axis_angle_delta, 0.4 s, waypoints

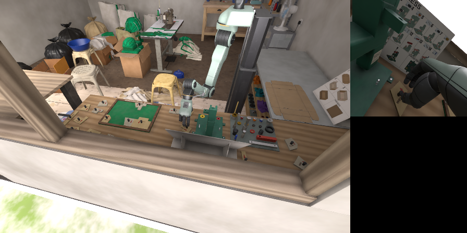R 247 512 74, 0 0 -100, 4 100 0, 25, tips 20 34 149, 31 78 150, 8 78 150, -13 49 80. Base. Camera 124 1271 886, 19 -69 -70, -97 -24 -2

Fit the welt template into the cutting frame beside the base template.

position: 0.1 -0.2 -3.8; rotation: -0.77 0.63 -0.09 0.1; gripper: 2.0; thumb: 0.0 0.3 -0.1; index: -0.1 -0.3 0.0; middle: 0.0 -0.2 -0.1; ring: 0.0 0.0 0.0
base: 0.0 0.0 0.0
